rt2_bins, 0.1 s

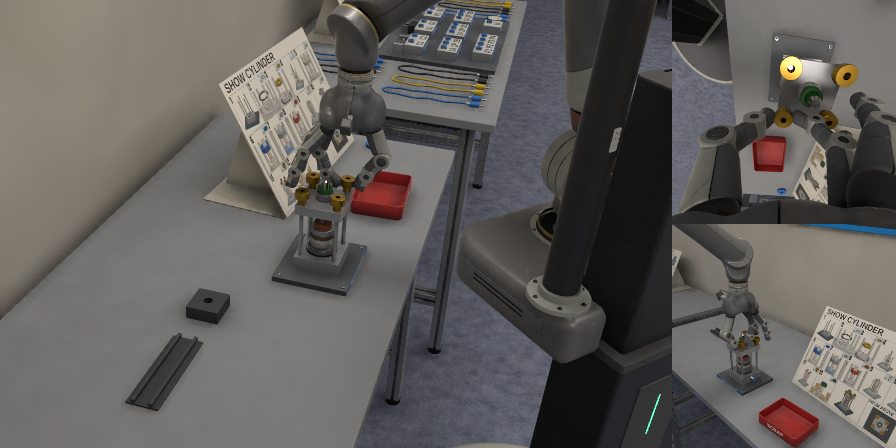R 389 231 176, 0 0 -100, 66 75 0, 20, tips 0 -23 175, 30 94 176, 0 20 178, -30 94 176. Base. Camera -653 909 824, 72 -46 -51, -51 -86 6

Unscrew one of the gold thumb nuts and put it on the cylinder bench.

0 128 128 128 128 128 130 247 128 128 128 128 128 128 128 128 128 128 128 128 128 128 128
